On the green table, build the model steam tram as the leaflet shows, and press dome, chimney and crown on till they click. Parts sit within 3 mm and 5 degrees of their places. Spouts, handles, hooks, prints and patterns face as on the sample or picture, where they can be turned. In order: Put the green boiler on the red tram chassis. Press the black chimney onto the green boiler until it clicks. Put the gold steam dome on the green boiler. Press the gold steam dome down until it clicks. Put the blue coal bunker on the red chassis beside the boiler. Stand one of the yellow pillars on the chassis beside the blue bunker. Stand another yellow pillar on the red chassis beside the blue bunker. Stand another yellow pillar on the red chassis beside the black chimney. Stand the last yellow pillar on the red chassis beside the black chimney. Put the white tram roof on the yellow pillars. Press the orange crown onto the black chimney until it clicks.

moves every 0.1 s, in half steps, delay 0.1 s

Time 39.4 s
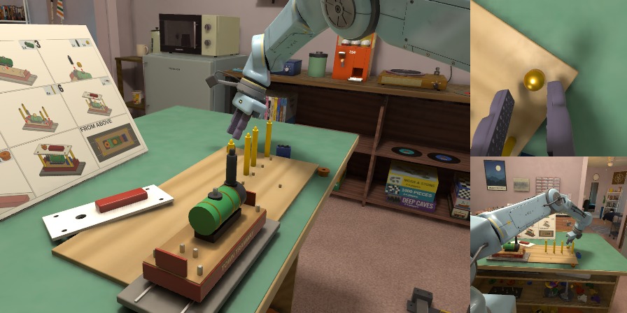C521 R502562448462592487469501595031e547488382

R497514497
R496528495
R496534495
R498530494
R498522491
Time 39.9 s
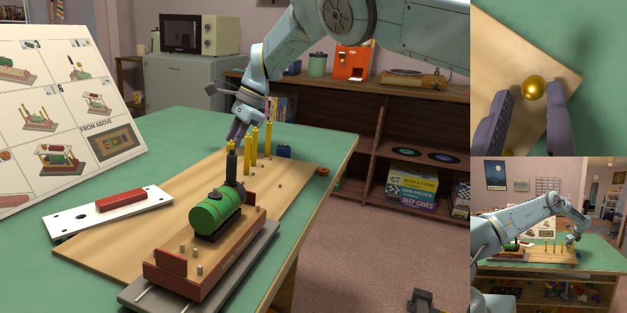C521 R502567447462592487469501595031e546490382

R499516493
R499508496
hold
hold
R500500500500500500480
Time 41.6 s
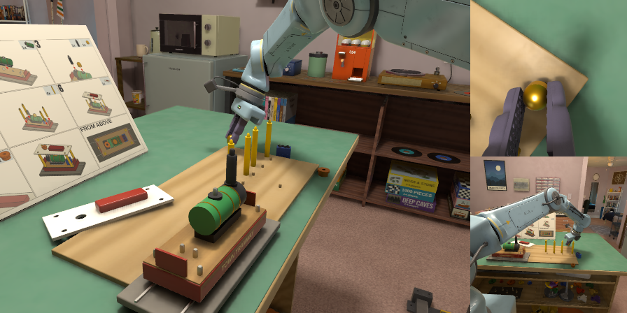C521 R501560445462592487469500595020e546482379

R498404463
R498410450499496498500
R497418440499494498500
R498426429500492500500e495418437
R498432419500490500500e498420432
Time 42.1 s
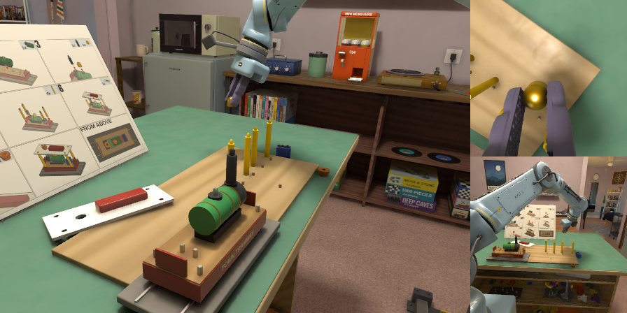C521 R501538434463592486467501594020e546464369

R496444413499488498500
R496452407499488498500
R495460403500490500500
R497466399500490500500
R497476399499490498500
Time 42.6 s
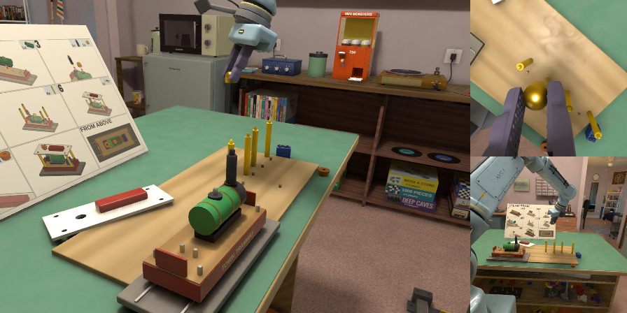C521 R500523410464592483458500591020e547444350

R496484397499490498500
R496492394500488500500
R496498394500488500500
R496506397500490500500
R496514397497490500500
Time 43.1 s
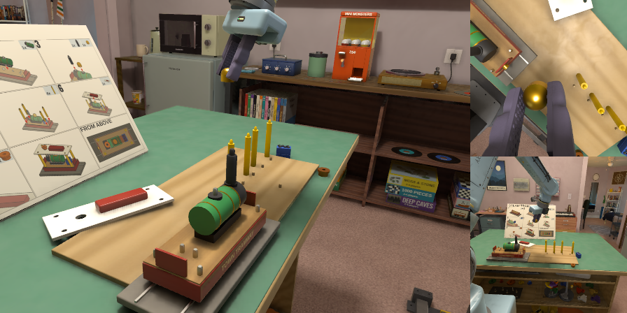C521 R499519382466592479449500586020e552431332

R497522402497492500500
R498532403500494500500
R496546407
R497558417
R497570437
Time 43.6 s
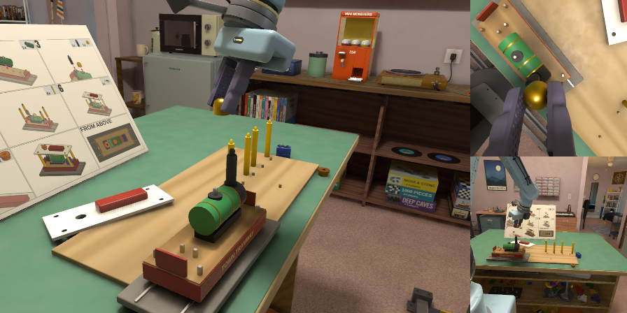C521 R498528353467592477444500583020e553426319

R498574457
R499562480
R502542493
R502520499
hold
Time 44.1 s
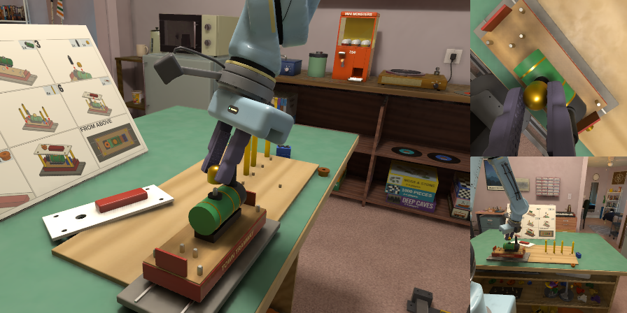C521 R498543345467592477444501583020e547430322

hold
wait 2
R498500501
R497502500
R497504500
R498504501
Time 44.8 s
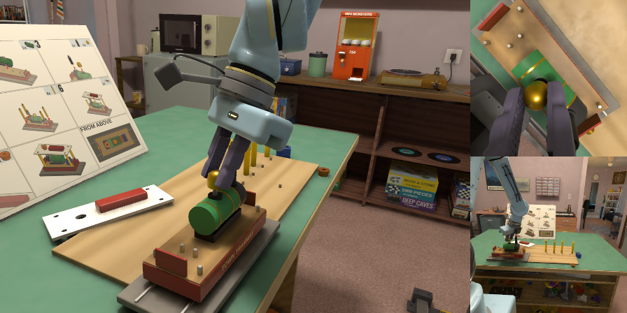C521 R497544345467592477444501583020e546431322

R501506502
R500508500
R500510500
R500510500
R500508500
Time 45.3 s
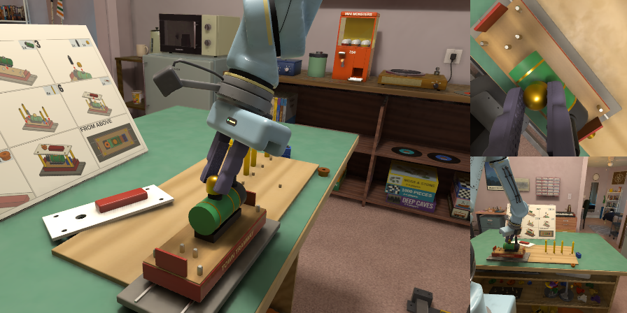C521 R497546345467592477444501583020e545432323

hold
R500502500
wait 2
R500508500
R500512500
R500518500
R500524500
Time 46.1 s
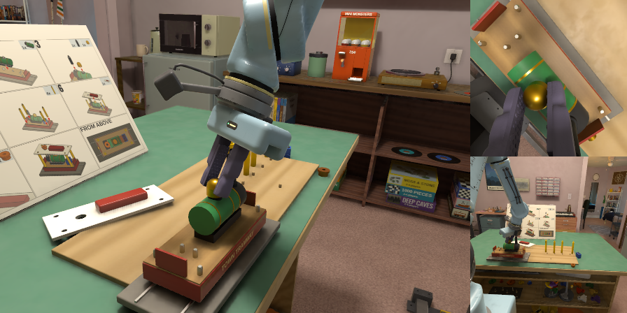C521 R497547345467591477444501583020e545432324

hold
hold
hold
R500512500
R500504500
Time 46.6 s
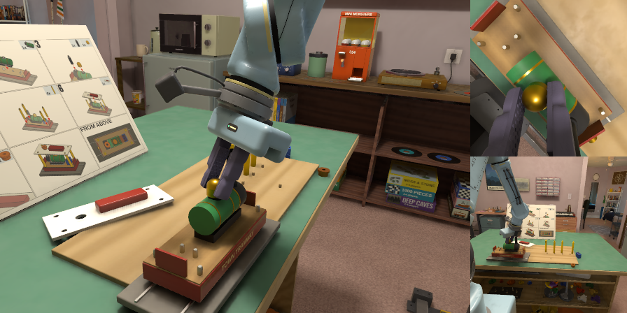C521 R497547345466591476444501583020e544433324

R500496500
R500492500
R500492500
R500496500
hold
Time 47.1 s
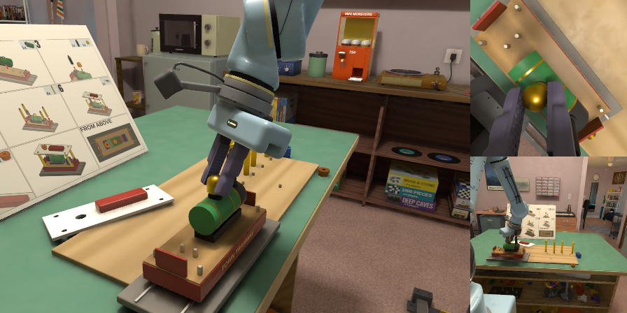C521 R497546345467592477444500583020e545432323

hold
R500492500
R500486500
R500488500
hold
hold
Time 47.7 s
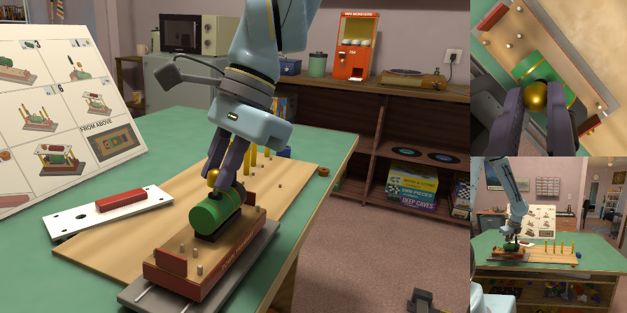C521 R498544345467592477444500583020e546431322

hold
R500502500
R498502501499500498500
R498504501
hold
R500506500
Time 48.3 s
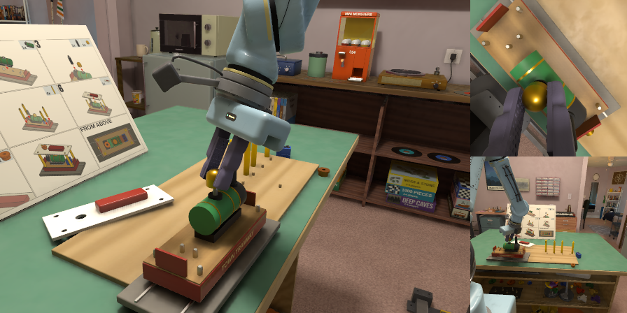C521 R497545345468592476444501583020e546431322

R500508500
R500512500
R500512500
hold
hold
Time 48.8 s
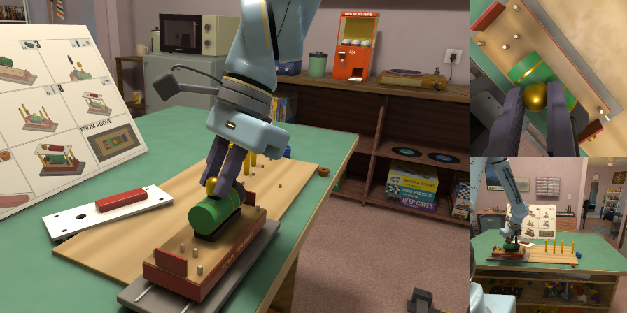C521 R497547345468592476444501583020e544433323

hold
R498500501500500500510
R498500501500500500508
hold
hold
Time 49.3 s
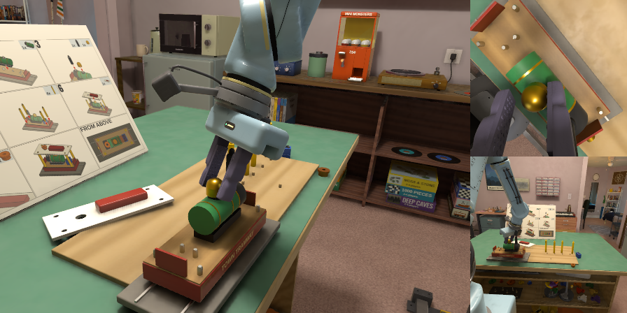C521 R497547345468592476444501583029e544433324

hold
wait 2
R498488501
R498478504
R500474503
R500478497500500500471
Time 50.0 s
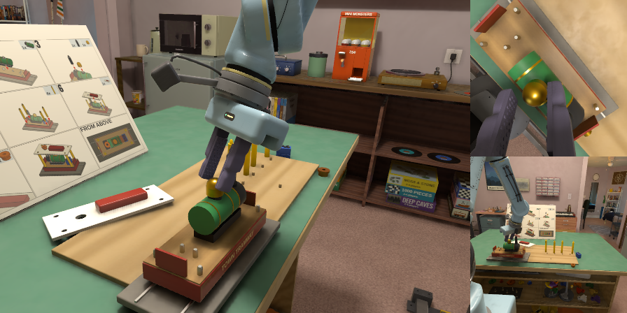C521 R497543346468592477444501583029e546431322

R504484486
R508494478
R506498482
R502500493
R500506500
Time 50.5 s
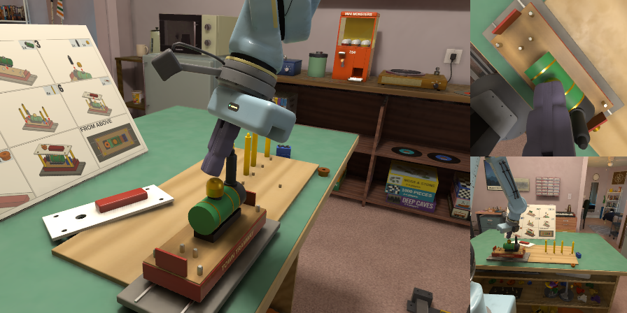C521 R498541342468592477444501583000e548429320

R500512500
R500514500
R501516502
R500520500
R500526500
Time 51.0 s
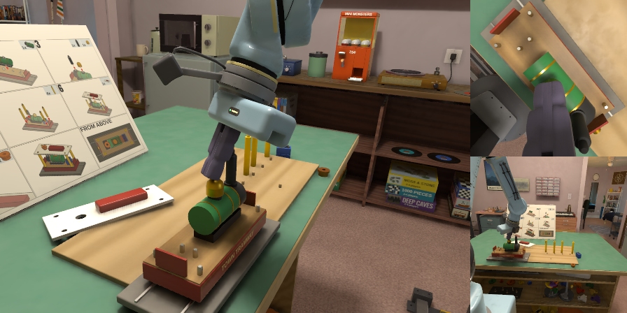C521 R498542343467591477444501583000e548429321

R500532500
R502536499
R502538499
hold
hold
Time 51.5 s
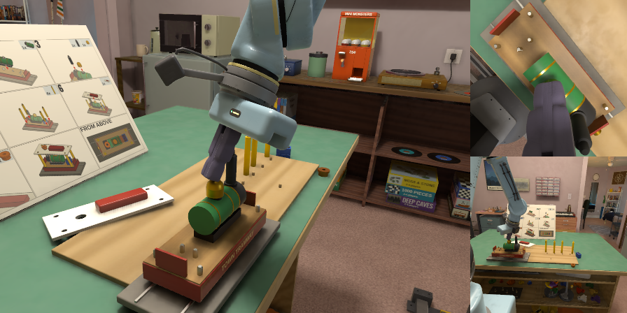C521 R498543343466591476444500583000e548429321

R500526500
R500514500501500494526
R500504500
R501496502
R496498508
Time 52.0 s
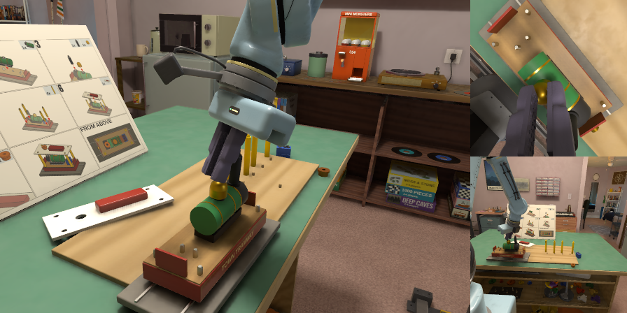C521 R498542343467592477444501583019e548429320

R489502522
R492502522
hold
hold
hold
R500512500500498503500
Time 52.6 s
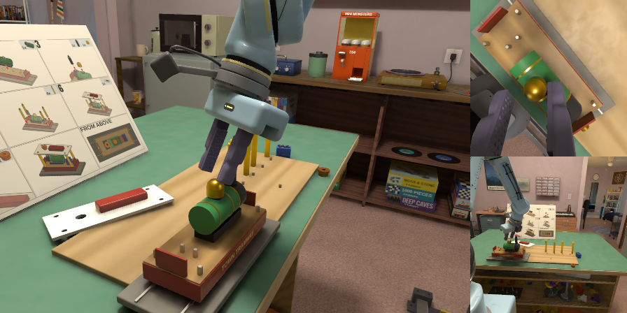C521 R497542346468592476444502583032e547430322

R503522500
R503524497
R504518492
hold
hold
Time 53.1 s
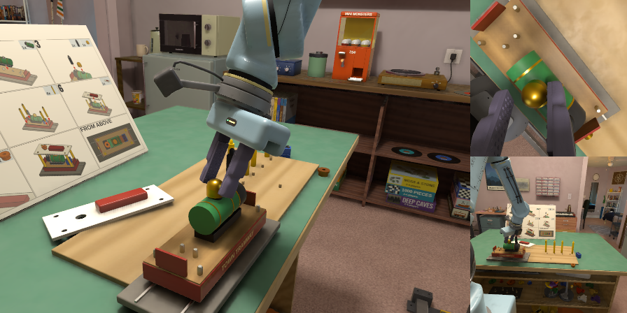C521 R497546346467591476443501582032e545432324

R500500500
R500500500500500500480
hold
hold
hold
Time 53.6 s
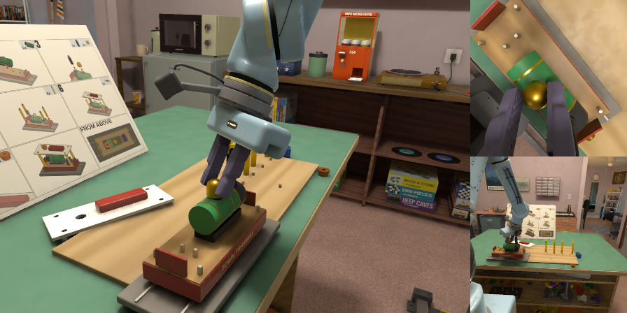C521 R497547345467591476443501582021e545432324

hold
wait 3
R500498500
R500494500
hold
hold
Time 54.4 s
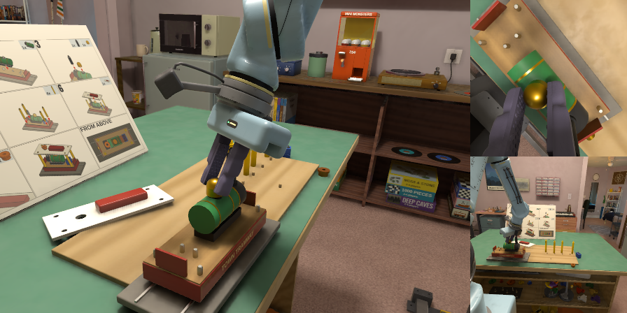C521 R497546345467591476443501582020e545432324

hold
R500504500
R500510500500500500510
R500506500500500500508
R498500501
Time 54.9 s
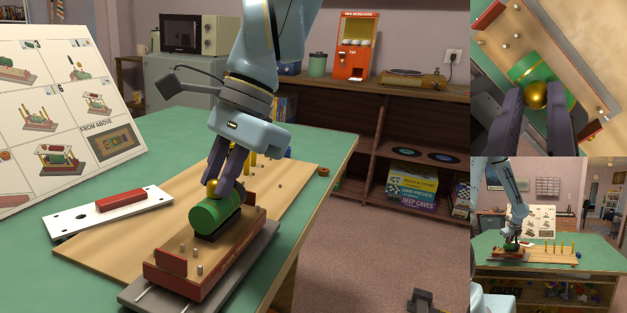C521 R497547345467591476443501582025e545432324

hold
hold
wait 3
R501484504
R502466509500500500515
R506450513
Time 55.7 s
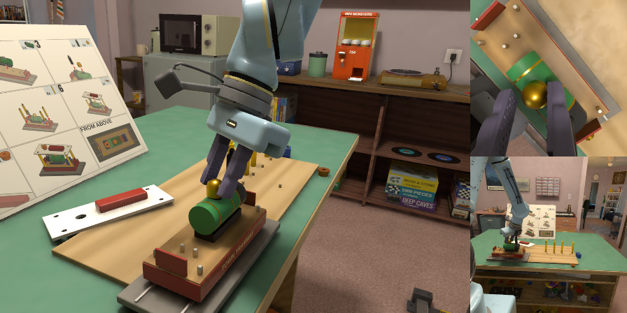C521 R497546346467591476443501582029e545432324

R508436522
R513424538
R515418553
R519422564
R521430573
